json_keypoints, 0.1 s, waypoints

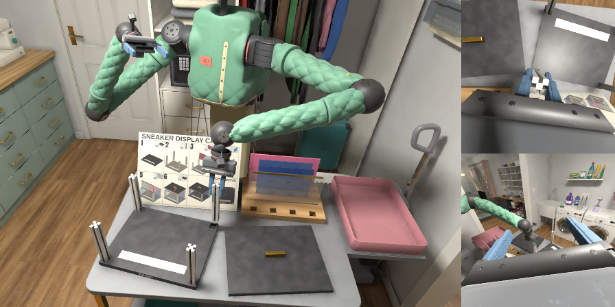R 576 -63 1402, 55 83 -7, 83 -52 20, 110. L 753 274 1024, 38 5 -92, 14 -99 0, 24. Base. Camera 1466 570 1767, -76 -27 -59, -37 93 5
{"right": {"points": [510.9, -163.6, 1410.6, 522.6, -29.4, 1388.8, 630.2, -97.5, 1415.2]}, "left": {"points": [707.2, 267.6, 1135.1, 755.7, 252.3, 1024.2, 749.5, 295.6, 1024.1]}, "base": [0.0, 0.0, 0.000]}

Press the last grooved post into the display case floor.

{"right": {"points": [509.9, -162.6, 1410.8, 521.6, -28.4, 1388.9, 629.1, -96.4, 1415.5]}, "left": {"points": [710.7, 261.6, 1121.7, 757.6, 257.9, 1010.9, 754.8, 277.7, 1010.9]}, "base": [0.1, 0.0, 0.000]}
